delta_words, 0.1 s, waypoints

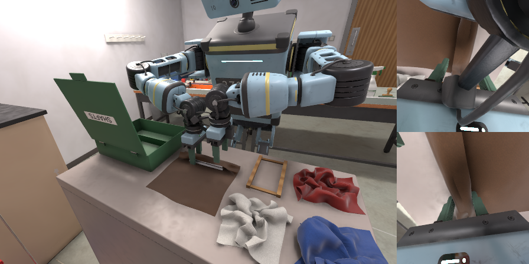R -30 405 598, 0 100 0, -47 0 -88, 40. L 63 354 546, 4 100 8, 49 -9 87, 64. Base. Camera 420, -2 44 90, 100 5 0

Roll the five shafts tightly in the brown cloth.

R right 0 tipaway 0 close 3 L right 2 down 18 away 6 tipnear 4 tipleft 2 B500501500
